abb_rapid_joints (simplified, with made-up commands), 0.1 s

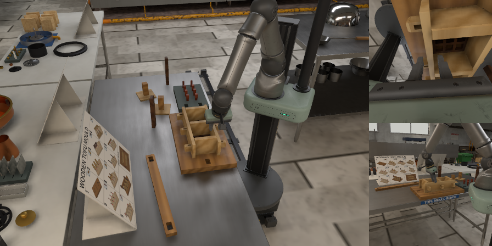R joints 9 30 -5 120 -18 45 -35, 403 -146 122, -28 -20 -94, 59 -81 0, 30. Torso joints 583. Base. Camera 1421 211 969, -71 -36 -61, -45 90 -1
MoveAbsJ [8.9,30.1,-5.3,119.8,-18.1,44.9,-35.2], v10, fine, tool0;
g_MoveTo 29.7;
Set_torso [582.7];
Set_base [0.0,0.0,0.0];

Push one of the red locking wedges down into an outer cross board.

MoveAbsJ [10.9,26.6,-5.7,120.5,-16.6,47.5,-36.4], v150, fine, tool0;
g_MoveTo 35.7;
Set_base [-0.1,0.0,0.0];
